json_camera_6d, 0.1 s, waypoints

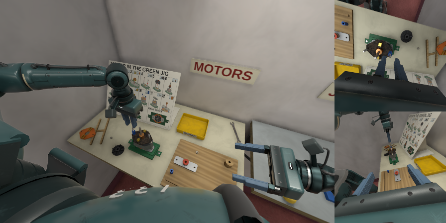R 204 141 367, -87 -5 50, 42 -63 66, 92. L -147 48 520, 0 73 68, -91 -28 30, 23. Base. Head 24 44. Camera 556, 0 -72 -69
{"right": {"position": [0.204, 0.141, 0.367], "rotation": [-0.280, -0.775, -0.567, 0.416, -0.630, 0.656], "gripper": 0.092}, "left": {"position": [-0.147, 0.048, 0.520], "rotation": [-0.415, 0.621, -0.665, -0.910, -0.284, 0.303], "gripper": 0.023}, "base": [0.000, 0.000, 0.000], "head": [0.421, 0.767]}

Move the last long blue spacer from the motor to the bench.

{"right": {"position": [0.204, 0.141, 0.368], "rotation": [-0.278, -0.777, -0.565, 0.418, -0.627, 0.657], "gripper": 0.092}, "left": {"position": [-0.147, 0.073, 0.545], "rotation": [-0.421, 0.622, -0.660, -0.907, -0.294, 0.301], "gripper": 0.023}, "base": [0.000, 0.000, 0.000], "head": [0.414, 0.753]}
